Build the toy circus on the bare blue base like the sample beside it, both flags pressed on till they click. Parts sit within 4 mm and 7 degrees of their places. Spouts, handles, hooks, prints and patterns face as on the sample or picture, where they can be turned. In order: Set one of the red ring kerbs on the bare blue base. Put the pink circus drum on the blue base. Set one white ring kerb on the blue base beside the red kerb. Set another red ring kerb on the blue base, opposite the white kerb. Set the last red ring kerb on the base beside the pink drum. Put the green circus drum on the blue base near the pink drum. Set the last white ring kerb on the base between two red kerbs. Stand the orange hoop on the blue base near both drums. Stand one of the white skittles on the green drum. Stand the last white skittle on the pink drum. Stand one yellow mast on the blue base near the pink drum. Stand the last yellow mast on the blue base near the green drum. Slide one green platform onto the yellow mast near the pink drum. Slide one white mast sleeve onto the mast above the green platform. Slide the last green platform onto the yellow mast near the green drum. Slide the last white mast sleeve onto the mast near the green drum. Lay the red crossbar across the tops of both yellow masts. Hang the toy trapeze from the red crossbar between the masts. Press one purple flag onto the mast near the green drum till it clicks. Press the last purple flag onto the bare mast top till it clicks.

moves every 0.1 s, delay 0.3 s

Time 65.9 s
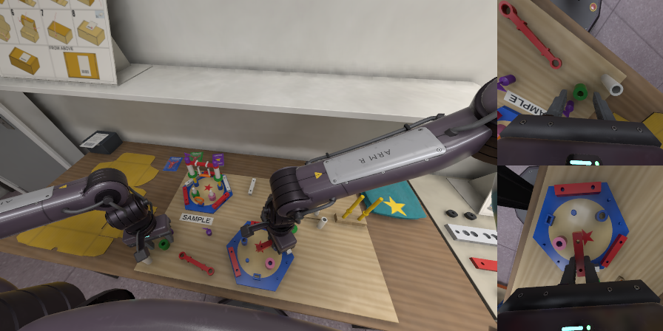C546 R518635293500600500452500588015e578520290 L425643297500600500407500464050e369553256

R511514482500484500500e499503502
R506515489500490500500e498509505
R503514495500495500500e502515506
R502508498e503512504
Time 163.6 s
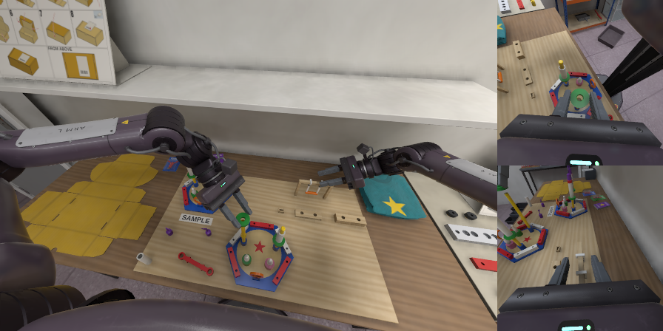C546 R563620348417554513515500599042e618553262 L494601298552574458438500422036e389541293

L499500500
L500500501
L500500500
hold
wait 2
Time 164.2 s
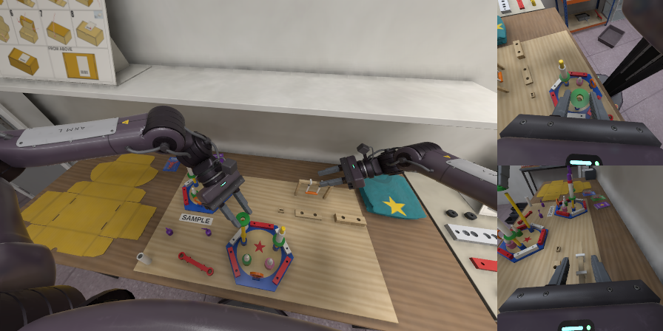C546 R563620348417554513515500599042e619553262 L494602299552574458438500422036e389541294

L499500499
L500502499
L500504499
L500505499
L500504499
L500504499
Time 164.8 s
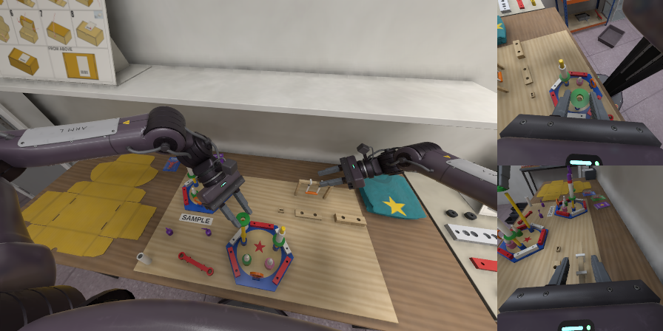C546 R563620348417554513515500599042e619553262 L494602299552574458438500422036e389541294

L500504499
L500504499
L499505499
L499505499
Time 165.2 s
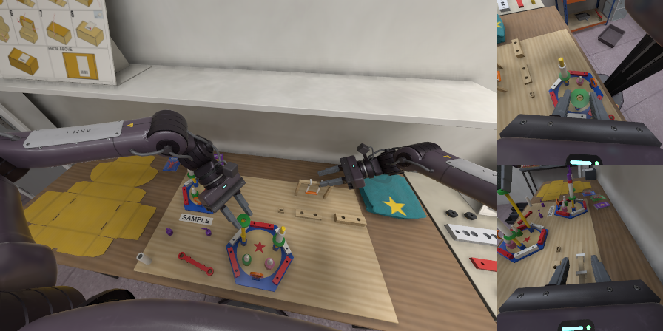C546 R563620348417554513515500599042e619553262 L495605299552574458438500422036e389542294

L499503499
hold
hold
hold
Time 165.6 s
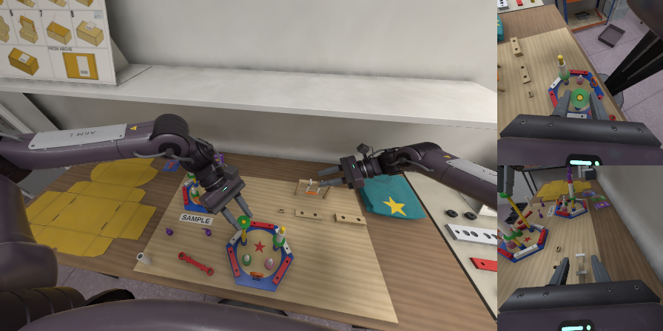C546 R563620348417554513515500599042e619553262 L495607299552574458438500422036e389543295

hold
L500499499
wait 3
L499505499
L499512499
L499519499
L499523499
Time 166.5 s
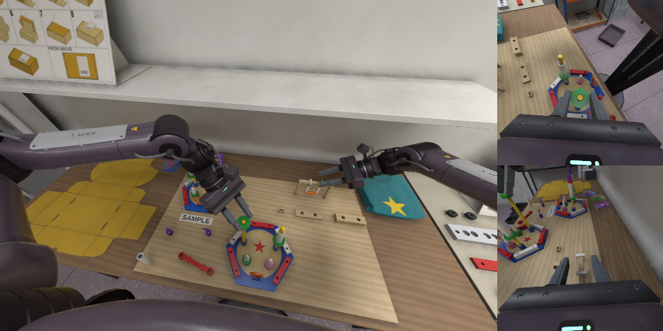C546 R563620348417554513515500599042e619553262 L495609299552574458438500422036e390543295

L499525499
L499525499500500500500e506507505
L499524499e507505505
L499521499
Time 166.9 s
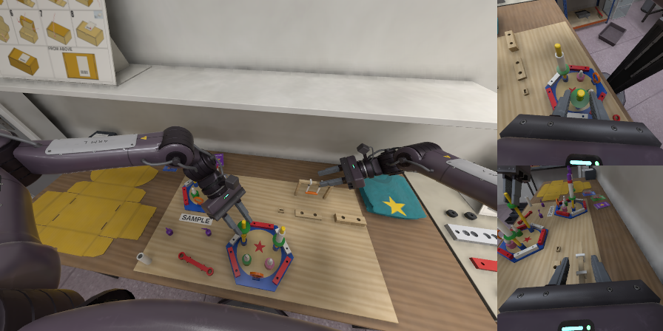C546 R563620348417554513515500599042e619553262 L495618299552574458438500422036e391547296

L499515499
L499510499
hold
hold
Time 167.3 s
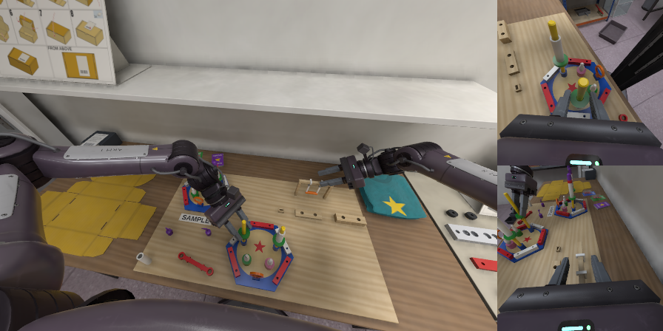C546 R563620348417554513515500599042e619552262 L494627299552574458438500422036e392549298

hold
L500501499500500500514
hold
hold
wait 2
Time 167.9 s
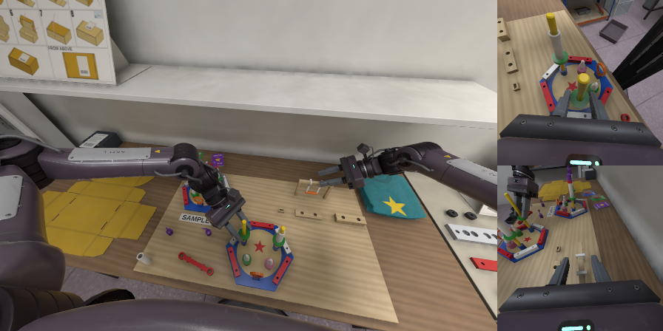C546 R563620348417554513515500599042e619552262 L494628299552574458438500422036e392550298

hold
L498498499
L496494501
L493489503
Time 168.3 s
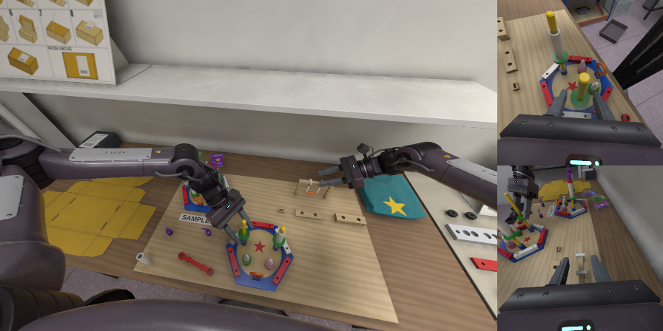C546 R563620348417554513515500599042e618552262 L494628299552574458438500422050e392550298

L487485502
L479482498501501501490
L468486488502502502500
L459493479503502503500
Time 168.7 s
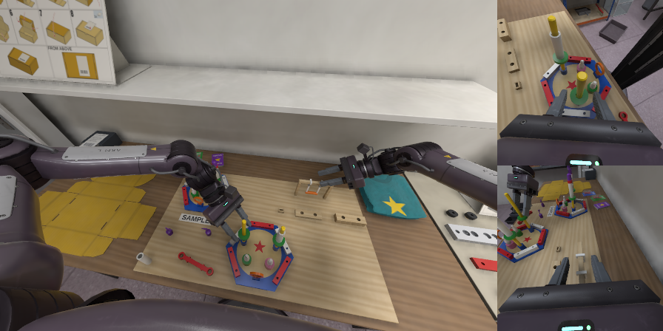C546 R563620348417554513515500599042e618552262 L491624300552574458438500422050e390548295

L454500475503502504500
L454505474503502504500
L453508477503502504500
L452510480503503504500
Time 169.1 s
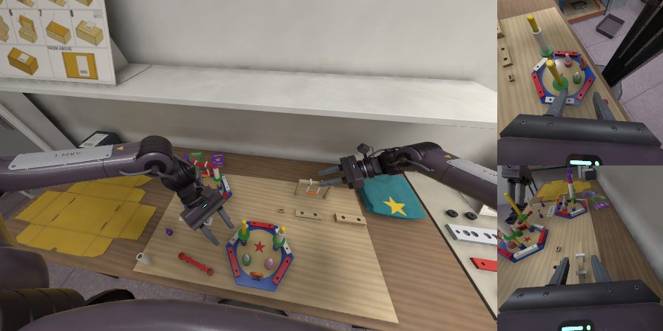C546 R563620348417554513515500599042e619552262 L475621293548578460436500423040e379547281

L450510486503503505500
L448510492503503505500
L447510497504503505500
L449509501504503504500
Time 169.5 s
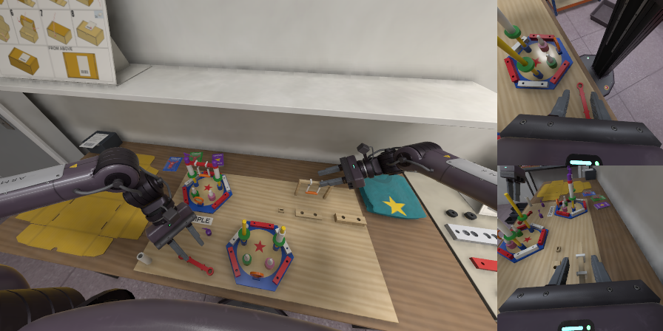C546 R563620348417554513515500599042e619552262 L454625284542583463433500425040e370550262

L458507504503502504500
Re499499502 L469506505502502503500e499492495
L475505505502502503500e500488498
L474505505e500489498
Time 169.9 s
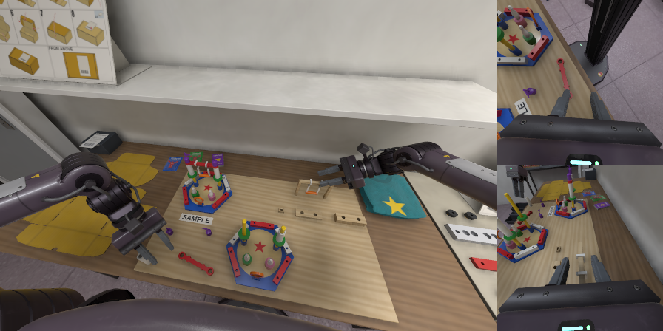C546 R563620348417554513515500599042e619553263 L433628285536587466431501428040e368552248

L469505507502501503500e499491497
L464506509503502503500e500491498
L469505507503501502500e501493498
L480503505502501502500e500496501
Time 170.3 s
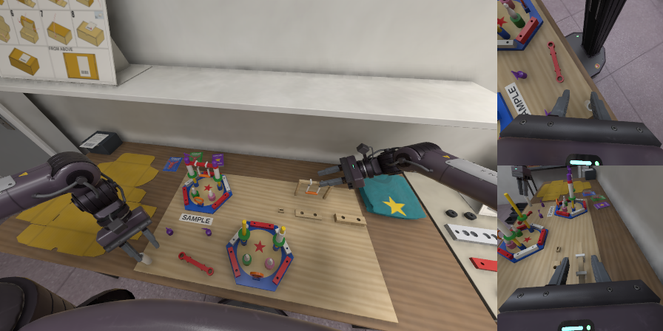C546 R563620348417554513515500599042e619552263 L420631287532589468429500429040e367548246

L490501502
hold
hold
hold
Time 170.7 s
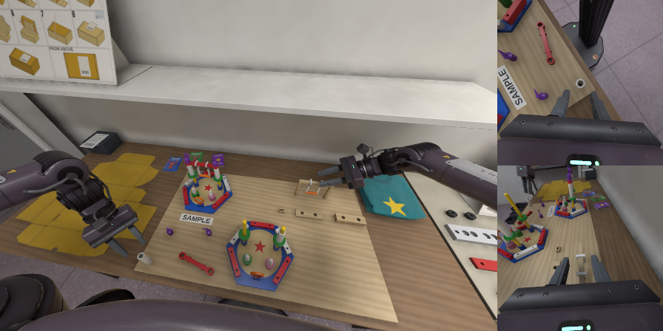C546 R563620348417554513515500599042e619552263 L411633290530590470428500431040e368546245

hold
hold
L501500499
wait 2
L504504497
L507511494
L508518492
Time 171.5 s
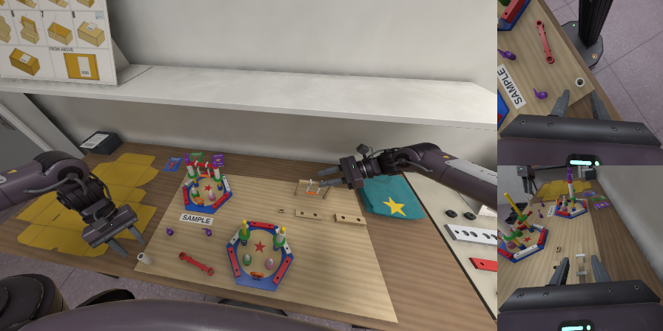C546 R563620348417554513515500599042e619552263 L411633290529591470428500431040e368546245

L509522491500500500460
L507519492
L504512495
L502505497
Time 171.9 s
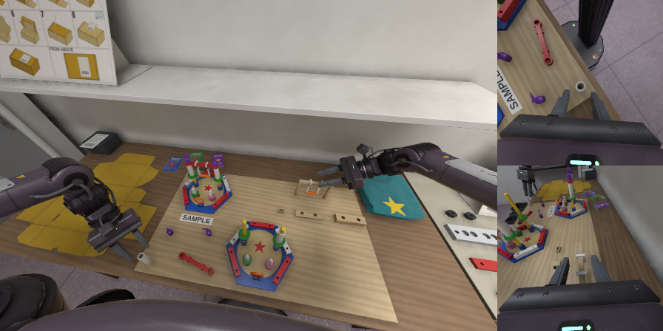C546 R563620348417554513515500599042e619552263 L413639288529591469428500431040e368546247

hold
hold
hold
L501493500
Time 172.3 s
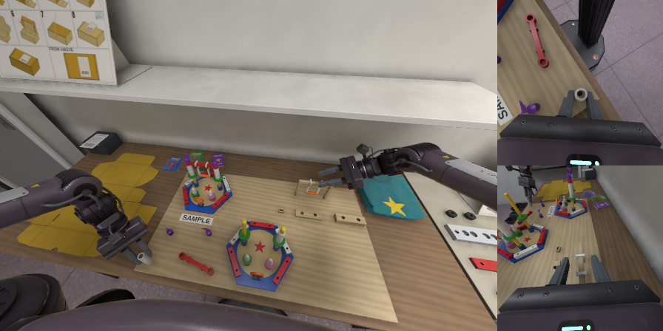C546 R563620348417554513515500599042e619552263 L415644286529590469428500431019e368546247

L504486500
L516478502500499500500
L530473504500498500500
L539471506500498500500
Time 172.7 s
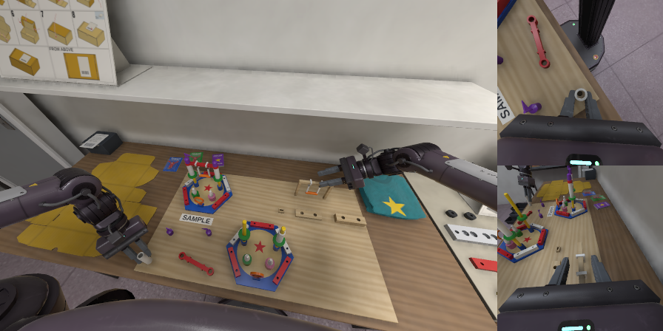C546 R563620348417554513515500599042e619552263 L416641286529591470428500431018e368546247

L544472506500498500500
L545473507500498500500
L544474507500498499500
L535480505499498499500
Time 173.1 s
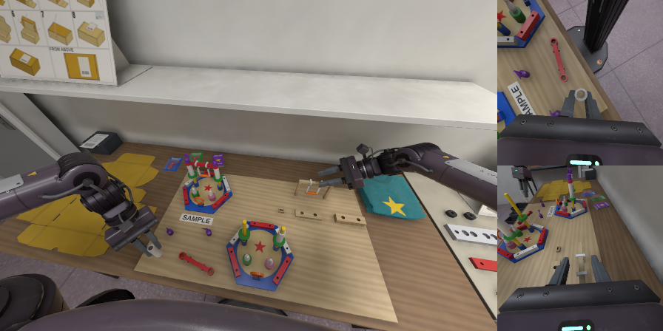C546 R563620348417554513515500599042e619552263 L432629289530591471430500428018e368548252

L525486502
L520488502500499500500e505502519
L519488502e506499520
L525485504500499500500e510498525
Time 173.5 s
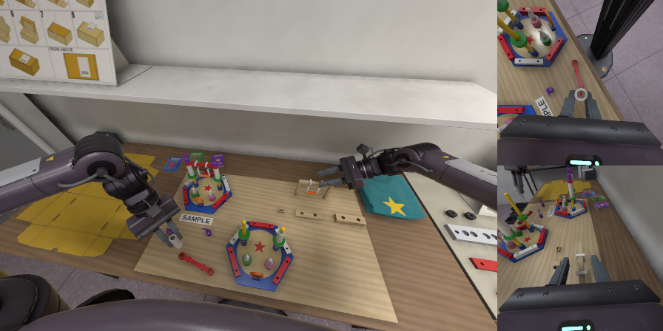C546 R563621348417554513515500599042e618552262 L447620292531590471432500427018e370552263

L536480505500498499500e515496533
L543474507500498499500e521490539
L546473507500498500500e526480542
L546474507500498500500e528475539
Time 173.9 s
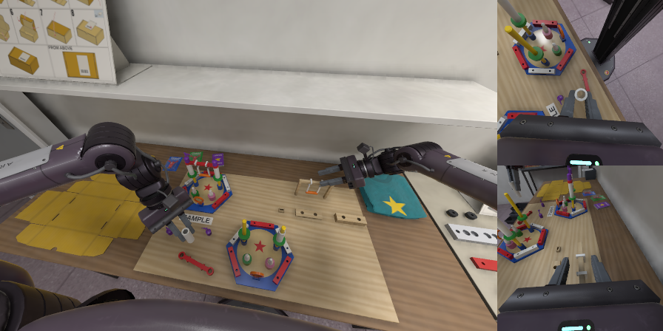C546 R563619348417554513515500599042e619552262 L459612294532591472434500425018e375550274

L544475506500498499500e530472532
L541478506500498499500e529472527
L536482506500498499500e528481523
L528489504500498499500e523489517
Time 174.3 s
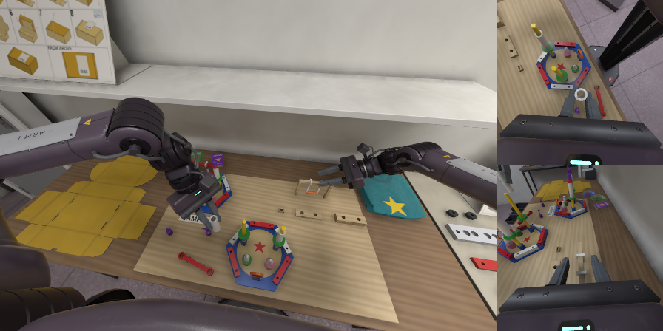C546 R563620348417554513515500599042e618552262 L479601297532591472436500423018e386540291

L517497502e514497511
L507502500
hold
L499500499
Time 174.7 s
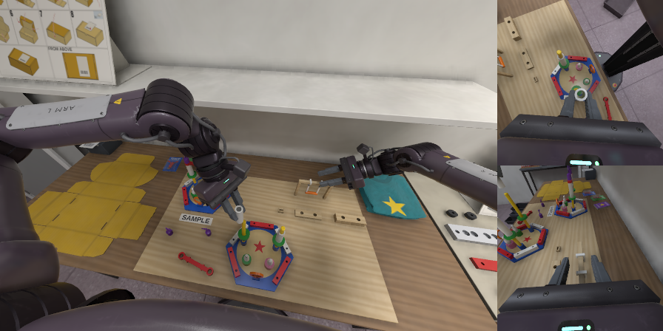C546 R563620348417554513515500599042e618552262 L492596300533590473438500422018e396534299

hold
hold
hold
hold
L498499499
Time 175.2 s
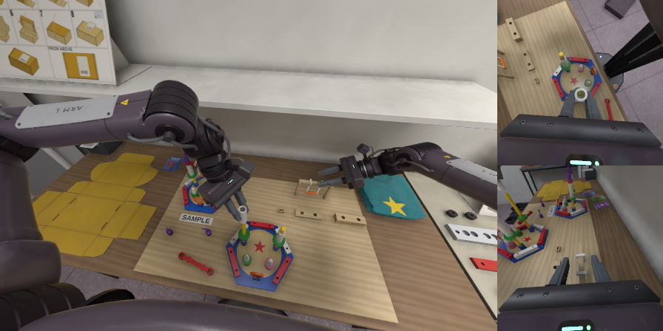C546 R563620348417554513515500599042e618552262 L493597300534590473438500422018e397534299

hold
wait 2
L500500500
L501501501
L502502500501500500500
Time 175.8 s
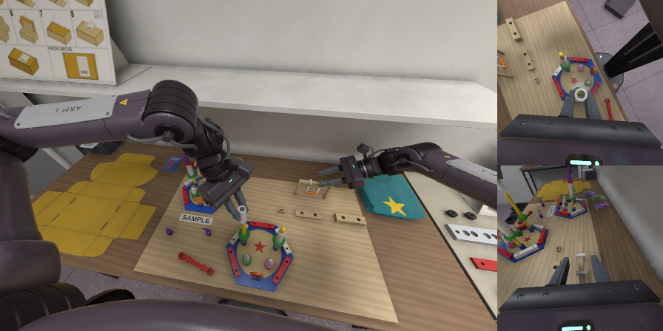C546 R563620348417554513515500599042e618552262 L493597300534590473438500422018e396534299

L501504499
L500505499
L499505499
L499505499
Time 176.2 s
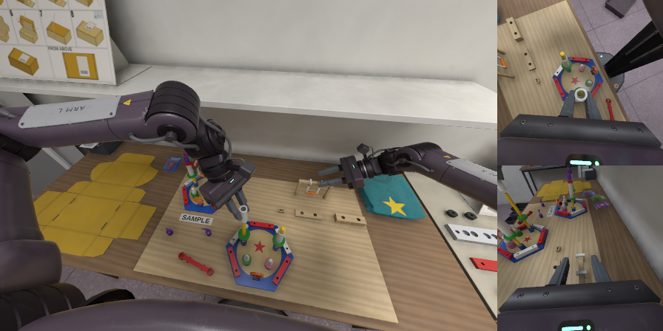C546 R563620348417554513515500599042e618552262 L493598300533591474438501422018e397535300

L499505499
L499504499
L499504499
L499504499
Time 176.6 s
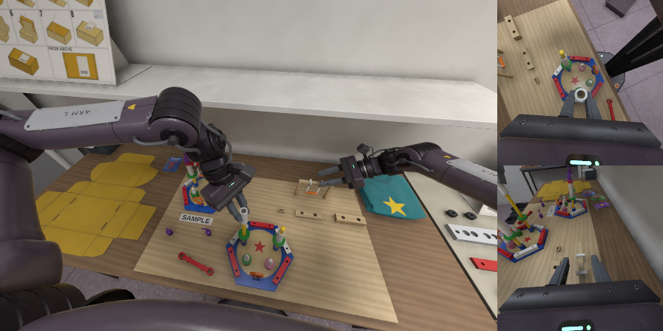C546 R563620348417554513515500599042e618552262 L493601300533591474438501422018e397536300

hold
hold
hold
L499507499
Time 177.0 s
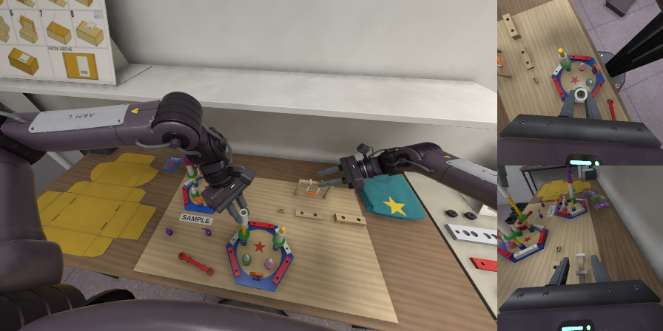C546 R563620348417554513515500599042e618552262 L493602300533591474438501422018e397537300

L498516499
L498523499
L498527499
L497529498
L497527498
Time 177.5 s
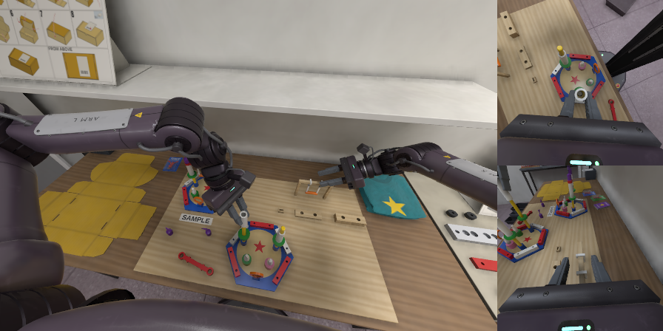C546 R563620348417554513515500599042e618552262 L493607300533591474438500422018e397540301

L498520499
L499512499
L499505499
hold
